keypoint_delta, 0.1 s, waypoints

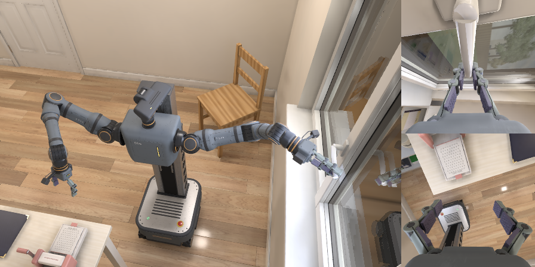R -656 1260 731, -14 96 -24, -87 0 49, 106. L 444 874 570, 75 13 -64, 3 -99 -17, 15. Camera 2246, -1 76 65, 100 1 0

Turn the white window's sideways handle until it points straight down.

R504497499499501500499500500 L508521506503555516506521522
